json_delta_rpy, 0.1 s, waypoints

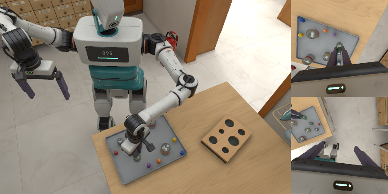R 439 -179 1230, 0 0 -100, 0 -100 0, 128. L 550 164 963, 1 1 -100, 82 -58 0, 18. Base. Camera 918 208 1871, -61 -2 -80, -4 100 1

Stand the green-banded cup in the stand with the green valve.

{"right": {"position": {"x": 0.2, "y": 0.4, "z": -0.1}}, "left": {"position": {"x": -9.2, "y": 27.0, "z": 37.2}, "rotation": {"roll": 0.0, "pitch": 0.3, "yaw": -0.4}, "grip": 0.00}, "base": {"forward": -0.2, "left": 0.0, "turn_left": 0.0}}
